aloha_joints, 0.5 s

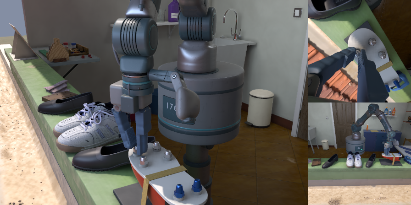R joints -18 43 95 0 43 7, 590 184 147, -1 0 -100, -19 98 0, 12. Torso joints 327. Base. Camera 1060 598 470, -74 -59 -33, -62 79 -1
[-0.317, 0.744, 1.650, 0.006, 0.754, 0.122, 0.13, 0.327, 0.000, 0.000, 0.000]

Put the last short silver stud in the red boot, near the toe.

[-0.312, 0.759, 1.628, -0.008, 0.764, 1.307, 0.11, 0.327, 0.000, 0.000, 0.000]
